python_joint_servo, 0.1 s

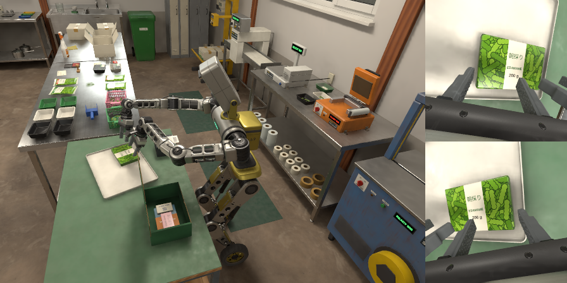R joints 78 33 -61 56 -95 83 -5, 625 -221 935, 21 37 -91, 44 -86 -24, 72. L joints 80 -7 -71 60 -130 84 81, 574 -100 934, 43 -11 -89, 28 -93 24, 72. Torso joints 360. Base. Camera 455 1177 1880, -22 -78 -58, -97 23 5
right.servo_j([1.366, 0.570, -1.071, 0.971, -1.652, 1.455, -0.096])
right.gripper.move(0.072)
left.servo_j([1.391, -0.127, -1.234, 1.043, -2.261, 1.475, 1.420])
left.gripper.move(0.072)
torso.move(0.360)
base.move(0.000, 0.000, 0.000)

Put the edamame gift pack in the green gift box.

right.servo_j([1.357, 0.544, -1.081, 0.941, -1.663, 1.436, -0.114])
left.servo_j([1.377, -0.137, -1.243, 1.005, -2.268, 1.443, 1.404])
